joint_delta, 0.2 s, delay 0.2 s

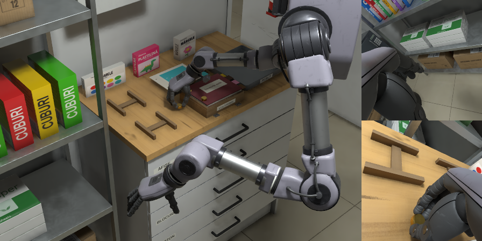R joints -1 19 82 38 -49 -31, 452 -362 29, 0 1 -100, 94 35 0, 14, tips 15 30 125, 22 59 125, 5 59 125, -12 43 56, -28 40 51. L joints -20 23 123 14 -65 14, 381 348 179, 0 0 -100, -100 0 0, 96, tips 15 12 123, 26 -105 124, 5 -106 125, -16 -106 122, -40 -102 103. Torso joints 781. Base. Camera 112 1356 1239, 15 -79 -59, -98 -19 0

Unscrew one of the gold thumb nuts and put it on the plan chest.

R506490468499526481501t500499500i500501500m500501500r500499501l500500500 L500501500501500501500 B500500500
